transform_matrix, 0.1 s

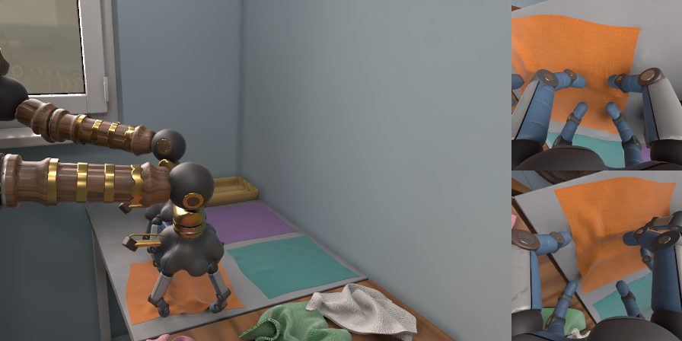R 384 -326 829, 18 33 -93, 94 22 26, 120, tips 0 -70 179, 70 0 179, 0 70 179, -70 0 179. L 441 -170 803, -8 -20 -98, -40 90 -15, 57, tips 0 39 177, 38 0 177, 0 -38 177, -38 0 177. Base. Camera -47 -1023 1341, 63 72 -30, 76 -65 3
right matrix: -0.294 0.939 0.181 0.384 0.918 0.224 0.327 -0.326 0.267 0.263 -0.927 0.829; gripper: 0.120; thumb: 0.000 -0.070 0.179; index: 0.070 0.000 0.179; middle: 0.000 0.070 0.179; ring: -0.070 0.000 0.179
left matrix: -0.912 -0.401 -0.083 0.441 -0.380 0.904 -0.196 -0.170 0.153 -0.147 -0.977 0.803; gripper: 0.057; thumb: 0.000 0.039 0.177; index: 0.038 0.000 0.177; middle: 0.000 -0.038 0.177; ring: -0.038 0.000 0.177
base: 0.000 0.000 0.000

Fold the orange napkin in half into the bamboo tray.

right matrix: -0.294 0.939 0.181 0.384 0.918 0.224 0.327 -0.326 0.267 0.262 -0.927 0.830; gripper: 0.121; index: 0.071 0.000 0.179
left matrix: -0.916 -0.394 -0.076 0.443 -0.375 0.907 -0.190 -0.169 0.144 -0.146 -0.979 0.800; gripper: 0.053; thumb: 0.000 0.037 0.177; index: 0.035 0.000 0.176; middle: 0.000 -0.036 0.177; ring: -0.036 0.000 0.176
